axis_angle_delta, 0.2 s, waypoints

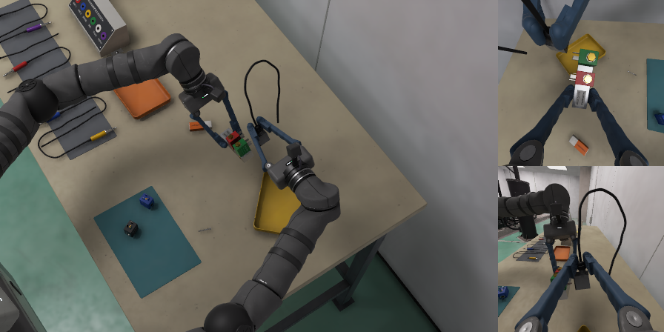R 732 110 1082, 8 99 -12, 97 -5 23, 9. L 696 171 991, 15 -58 -80, -98 2 -20, 29. Camera 192 -493 2399, 31 36 -88, 79 -61 3

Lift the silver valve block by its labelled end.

right position: -0.2 0.8 -0.4; rotation: 0.71 0.67 -0.22 0.1; gripper: 0.0
left position: 0.4 -0.4 0.6; rotation: -0.43 -0.57 -0.70 3.4; gripper: 0.0
